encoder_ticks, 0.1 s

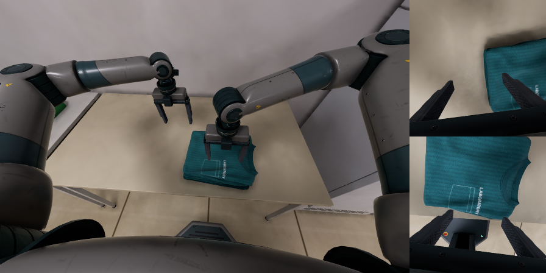R joints 99 19 -105 129 -90 79 -70, 413 -47 222, 0 -7 -100, -3 -100 7, 112. L joints 88 40 -91 105 89 -84 64, 595 176 222, 0 -8 -100, -2 -100 8, 112. Torso joints 755. Base. Head 5 52. Camera 131 7 713, 61 5 -79, 9 -100 0
3175,2263,854,3512,1028,2948,1254,112,3045,2499,1014,3243,3064,1091,2776,112,755,0,0,2048,2105,2640

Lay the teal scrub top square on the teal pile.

3195,2363,856,3566,1035,2945,1201,120,3068,2517,1007,3270,3076,1072,2785,120,752,0,0,2048,2105,2640
